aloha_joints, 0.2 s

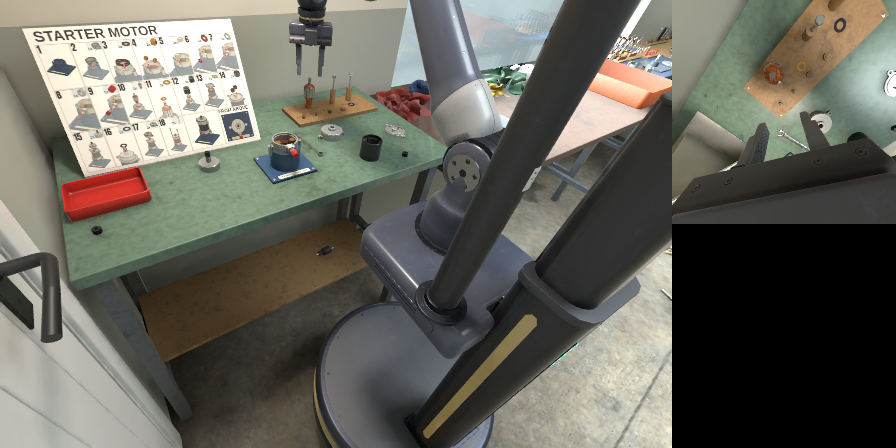R joints -4 50 47 0 84 32, 647 43 1000, -1 0 -100, -47 -88 0, 47. Torso joints 481. Base. Camera -227 519 1353, 59 -43 -69, -51 -85 9
[-0.070, 0.873, 0.814, 0.005, 1.467, 0.556, 0.43, 0.481, 0.000, 0.000, 0.000]

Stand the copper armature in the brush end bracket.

[-0.030, 1.003, 0.597, 0.006, 1.547, 0.543, 0.43, 0.481, 0.000, 0.000, 0.000]
